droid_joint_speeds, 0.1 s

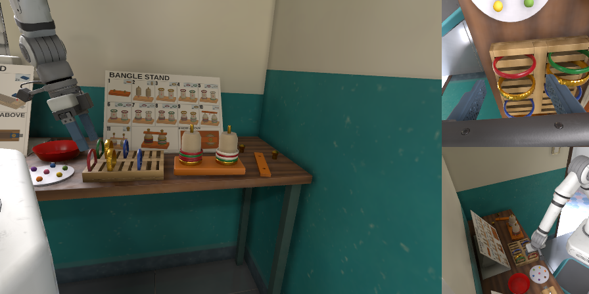R joints -66 33 122 -36 32 126, 303 368 100, 27 -15 -95, 48 88 0, 77. Torso joints 489. Base. Camera 164 -290 302, 64 70 -32, 75 -66 7

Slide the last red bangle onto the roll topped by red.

[0.00, 0.08, 0.00, -0.07, -0.07, 0.08, 0.30, -0.001, 0.000, 0.000, 0.00]
